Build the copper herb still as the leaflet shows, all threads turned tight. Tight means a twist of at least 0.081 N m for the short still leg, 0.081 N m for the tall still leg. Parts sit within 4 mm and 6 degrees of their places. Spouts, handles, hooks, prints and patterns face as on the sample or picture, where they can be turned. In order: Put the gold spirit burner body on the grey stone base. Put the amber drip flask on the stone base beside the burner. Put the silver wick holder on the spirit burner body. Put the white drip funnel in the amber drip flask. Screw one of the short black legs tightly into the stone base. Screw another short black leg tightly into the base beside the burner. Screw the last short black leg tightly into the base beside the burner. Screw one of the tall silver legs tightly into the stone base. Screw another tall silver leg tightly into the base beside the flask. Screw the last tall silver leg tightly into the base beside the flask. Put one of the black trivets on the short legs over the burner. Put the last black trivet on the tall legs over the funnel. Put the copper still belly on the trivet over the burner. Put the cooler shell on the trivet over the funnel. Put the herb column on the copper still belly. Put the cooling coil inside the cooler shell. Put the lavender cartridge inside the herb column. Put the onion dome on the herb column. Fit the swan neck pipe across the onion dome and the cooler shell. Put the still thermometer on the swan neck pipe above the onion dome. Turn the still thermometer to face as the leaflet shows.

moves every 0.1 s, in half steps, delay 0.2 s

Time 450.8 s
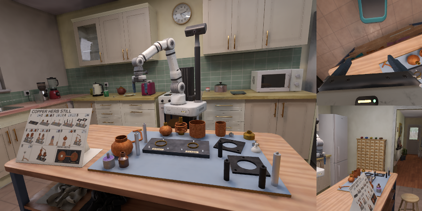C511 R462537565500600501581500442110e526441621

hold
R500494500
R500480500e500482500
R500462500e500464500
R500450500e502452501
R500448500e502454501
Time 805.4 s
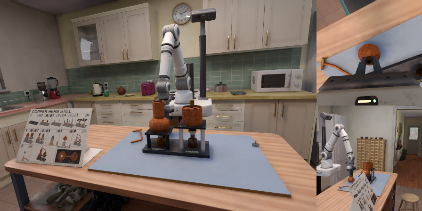C511 R506580488500600500581500442019e524439525

R498398496
R496384488
R497384480
R497388473
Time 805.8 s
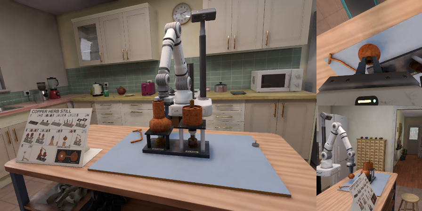C511 R506569488500600501581501442019e530432536

R494392467
R490398459
R489404450
R489412443
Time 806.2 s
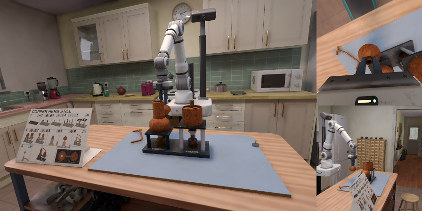C511 R505543482500600501581501442019e536427548

R487418435
R485424428
R483428420
R483434412
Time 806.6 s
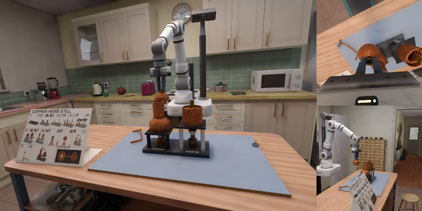C511 R503527473500600501581501442019e537427548

R483444410
R484474422
R489504443
R494526471
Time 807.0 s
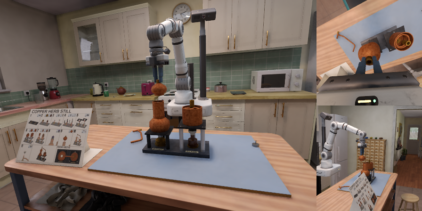C511 R499511454500600501581501442019e533431537

R498530489
R498524499
R500512500
hold
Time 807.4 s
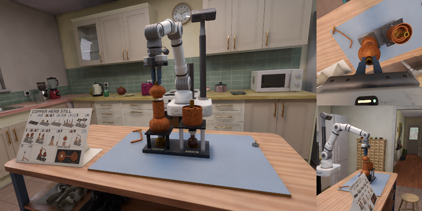C511 R498514446499600501581501442019e531435530

hold
R500498503
hold
hold
R500498500
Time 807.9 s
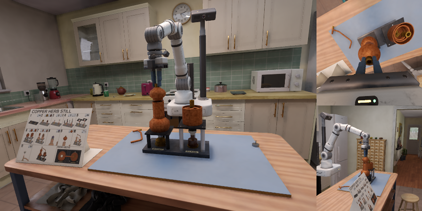C511 R498516446499600501581501442019e531435529

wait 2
R500502500
R499506502
R499508502
R502508501
R502506501
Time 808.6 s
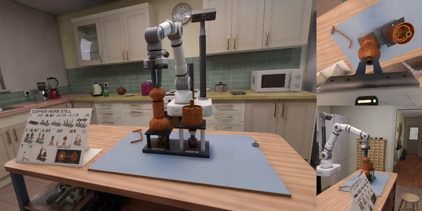C511 R497517445499600501581501442019e530435529

R500506500
R500506500
R500510500
R500514500
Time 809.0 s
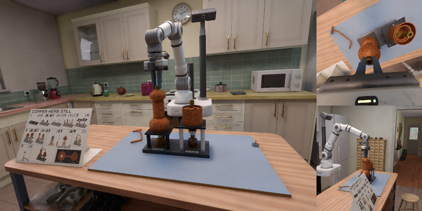C511 R498519446499600501581501442019e530436529

R500516500
R500518500
R500518500
R500518500
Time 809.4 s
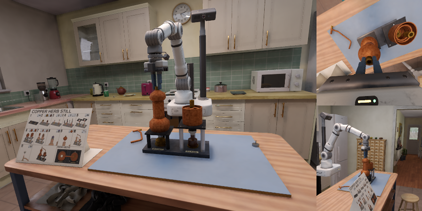C511 R498520446499600500581501442019e530436528

R500518500
R500522500
R500526500
hold
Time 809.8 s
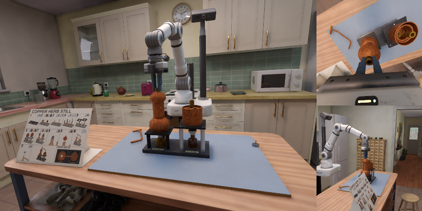C511 R498521446499600500581501442019e530436528

hold
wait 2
R500518500
R500512500
R500506500
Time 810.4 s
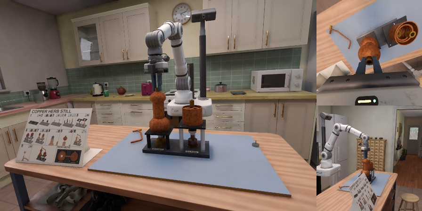C511 R498521446499600499581501441019e530436528

R500500500
hold
hold
hold
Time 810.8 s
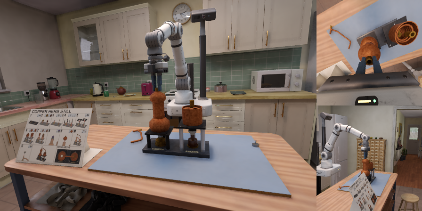C511 R497521446499600500581501441019e530436528

R499500502501500498514
hold
hold
hold
hold
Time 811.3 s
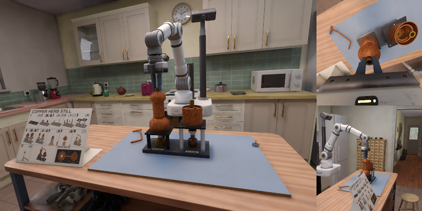C511 R497521446500600500581500441019e530436528

hold
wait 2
R500492500
R500476500
R502466501
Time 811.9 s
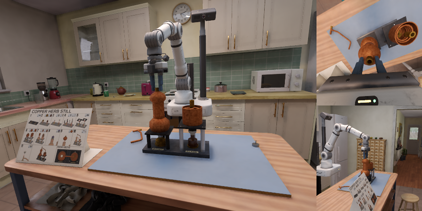C511 R497521446500600501581501441033e530436528

R502464501
R500472500
hold
hold
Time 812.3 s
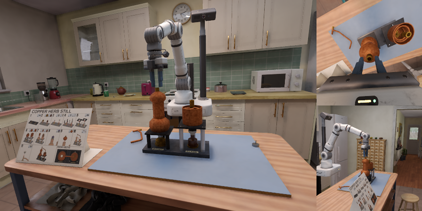C511 R498516446500600501581501441033e530435529

hold
hold
R482500512500508500495
R461500524500516500500
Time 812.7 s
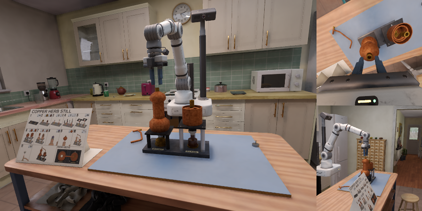C511 R497514446500600501581501441033e530435529

R435504540500524500500
R421512550500530500500
R414524552500532500500
R417534552499532502500
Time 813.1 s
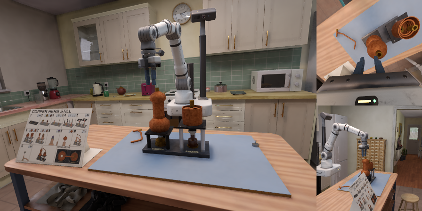C511 R488515451500600501573500432028e528435531

R426546546499528502500
R435556540502524501500
R445570532502520501500
R454582527500518500500
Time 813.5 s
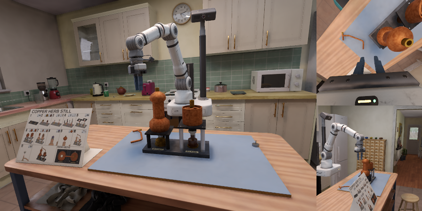C511 R472522461500600500557500418028e522435534

R467594523500514500500
R474602516500510500500
R484616508
R492626504499504502500
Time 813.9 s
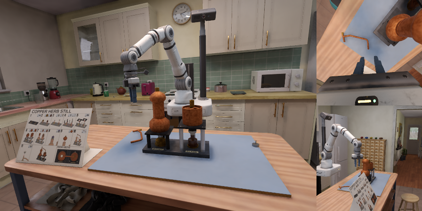C511 R463540467500600501547500412028e515439532

R498632503
R499632502
R500626500
R500616500
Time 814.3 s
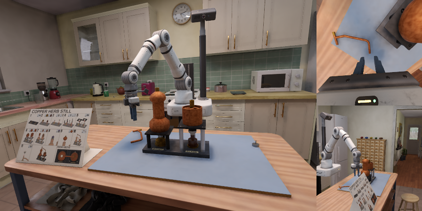C511 R462566468500600500545500411028e507447524

R502588501
R502558501
R500526500
hold
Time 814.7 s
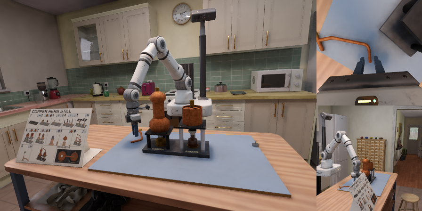C511 R462588467500600500545500411028e500458515

hold
hold
hold
R500518500
R500534500
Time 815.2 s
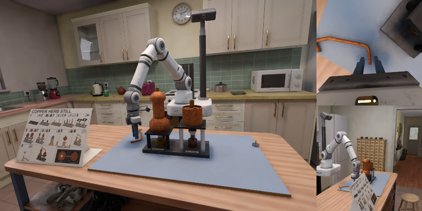C511 R462590467500600500545500411028e499460514

R501534498
R501520498
R500508500
hold
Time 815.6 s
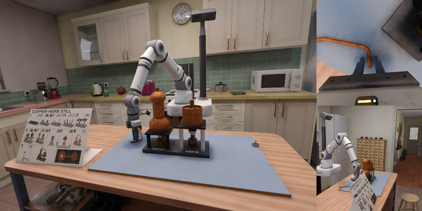C511 R462595467500600500545500411028e497463512

hold
hold
R502500501500500500478
hold
hold
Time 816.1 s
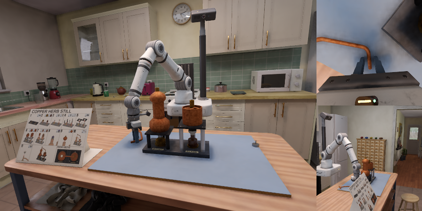C511 R462596467500600500545500411028e497464511

hold
hold
hold
hold
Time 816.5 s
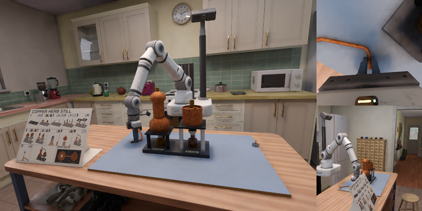C511 R462596467500600500545500411011e497464511

hold
R500480500
R499460504500506500500
R498448513500524500500
R496452527501546498500
R494468543501574498500
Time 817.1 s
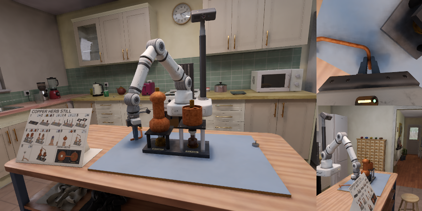C511 R462591468500600500542500409011e498461513

R492486556502596501500
R491496562502608501500
R491498562500610500500
R491498562501610498500
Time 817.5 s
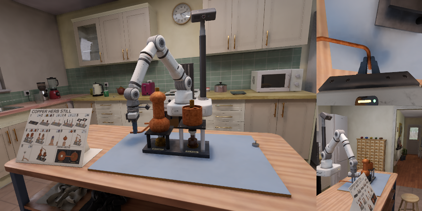C511 R460586477500600500487500401011e499455519

R491498562501608498500
R492496560503608500500
R493500559502604501500
R494516547502586501500
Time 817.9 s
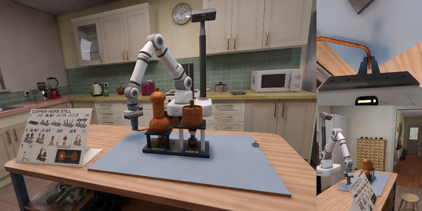C511 R458585489500600500421500439011e497452526

R495534535500562500500
R497544518500534500500
R500540507500514500500
R500526503
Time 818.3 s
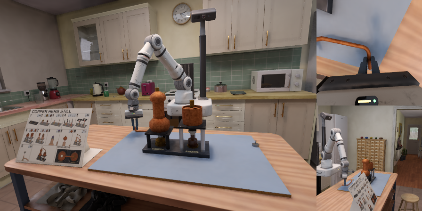C511 R457590498500600501401500490011e495451529

R500512500
R500504500
R502500501498500499500
hold
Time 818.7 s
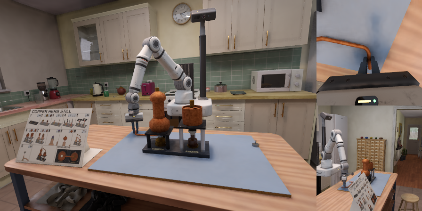C511 R457595499500600501400500492011e492455527

R500498500
hold
hold
R500504500
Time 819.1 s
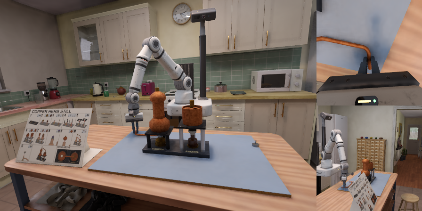C511 R457595499500600500400500493011e491455527

R500510500
hold
hold
hold
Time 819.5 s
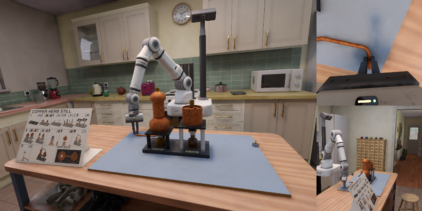C511 R457596499500600500400500492011e491456527

R502500501500500500518
hold
hold
hold
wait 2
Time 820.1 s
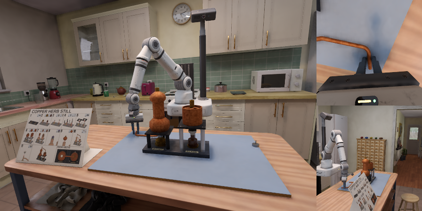C511 R457596499500600500400500493022e491456527

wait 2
R500494500
R500480500
R500470500
R499468502
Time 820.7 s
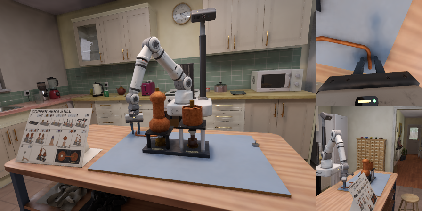C511 R457595499500600500400500493029e491456527

R499478502
hold
hold
hold
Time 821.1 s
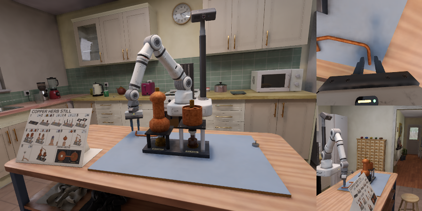C511 R457590499500600500400500493029e494452529

R501498498506484499500
R501496498513464499500
R501492498521440498500
R498490499528420495500
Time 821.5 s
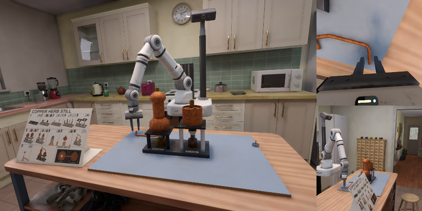C511 R457590499500600503401501485029e494452529

R498488499532408489500
R500486497534404483500
R501486498536402474500
R501486498536404469500
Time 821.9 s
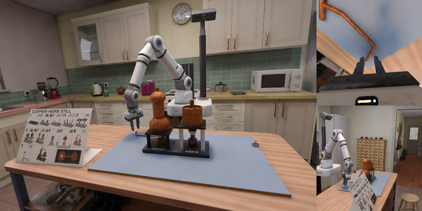C511 R457588499499597523425514435029e495454524

R500486500538406463500
R498484499537408458500
R500484497537410450500
R501484498538414446500
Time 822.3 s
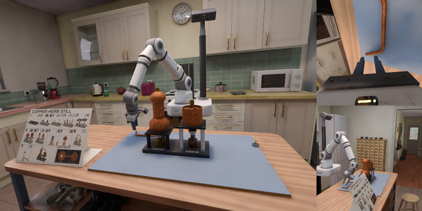C511 R457585498497590543478542412029e497459516

R501484498539418442500
R500484497539422437500
R501482496540428430500
R501482496539432427500
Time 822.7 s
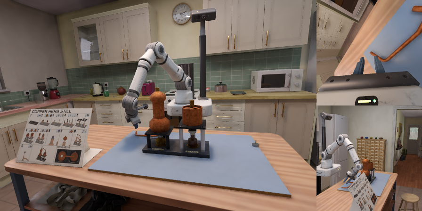C511 R457581498495575566556557440029e497467509

R501486496539438424500
R500494497536446428500
R500518497529460442500
R501538498520474458500
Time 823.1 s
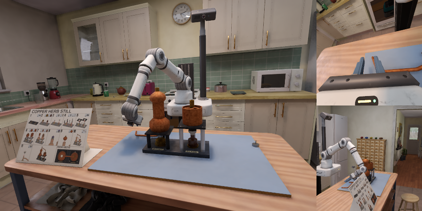C511 R457578497494558581593532484029e497476501

R503546500512486476500
R500540500
R499524502
R499508502500500500500
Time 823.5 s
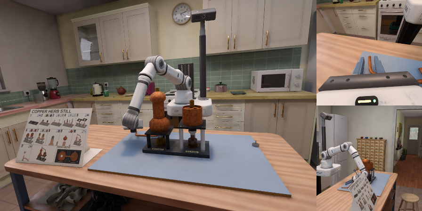C511 R457585496493546588600500507029e495488496

hold
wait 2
R500512507
R500522514
R500528517500502500500
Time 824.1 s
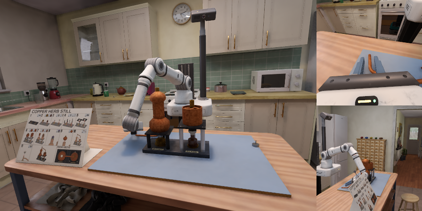C511 R457587496493546588600500508029e495490495

R500524514
R499518512
R500510507
hold
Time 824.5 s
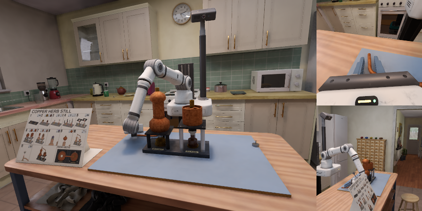C511 R457591499494546588600500507029e493493495

R500502500
hold
hold
R500498500500500500478
hold
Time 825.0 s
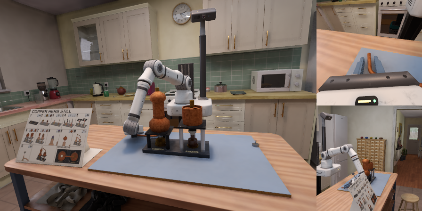C511 R457594500494546588600500507029e493494495

hold
hold
hold
hold
hold
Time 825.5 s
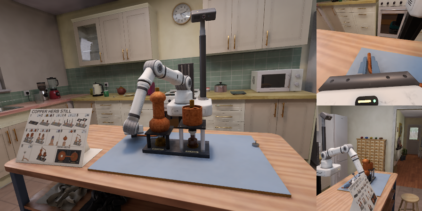C511 R457593500494546588600500507011e493493495

hold
R500480500
R500454500
R503422500500500497500
R507400497499498494500
